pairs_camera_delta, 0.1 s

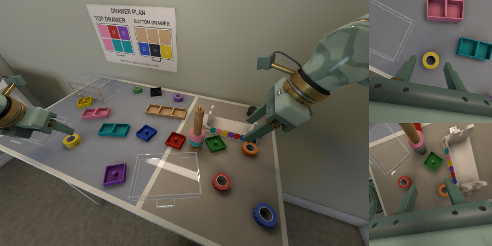R 168 12 354, -36 55 75, 41 -63 66, 61. L -387 24 429, 2 35 94, 100 4 -4, 61. Base. Head 8 45. Camera 389, 0 -71 -70

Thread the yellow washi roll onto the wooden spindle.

R: position x=+0 y=+0 z=+0 | L: position x=+1 y=+3 z=+5 rotation rx=+0.0 ry=+0.0 rz=+0.1 | base forward=+0 left=+0 turn_left=+0.0
